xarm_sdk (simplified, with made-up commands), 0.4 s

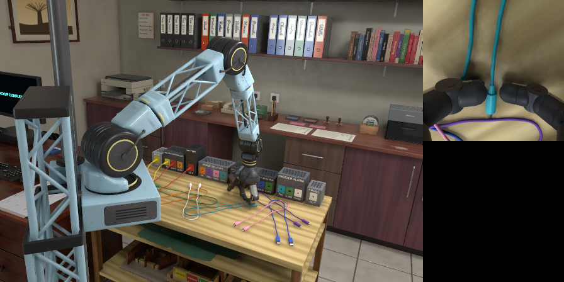R 666 322 811, 1 0 -100, -6 100 0, 12, tips 0 -19 157, 30 123 159, 0 16 160, -30 125 157. Base. Camera -9 -986 1565, 33 89 -31, 94 -34 4
arm.set_servo_cartesian([666.2, 321.7, 810.9, -180.0, 0.5, -176.5])
arm.set_gripper_position(67)
arm.move_thumb(0.0, -18.9, 157.0)
arm.move_index(30.3, 122.6, 158.9)
arm.move_middle(0.0, 16.4, 159.8)
arm.move_ring(-30.3, 125.0, 156.8)
base.move(0.0, 0.0, 0.0)

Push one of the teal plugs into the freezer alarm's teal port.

arm.set_servo_cartesian([665.1, 331.8, 804.8, -180.0, 0.1, -176.6])
arm.set_gripper_position(73)
arm.move_thumb(0.0, -19.8, 157.9)
arm.move_index(30.3, 124.8, 156.8)
arm.move_middle(0.0, 16.7, 160.0)
arm.move_ring(-30.3, 124.9, 157.1)
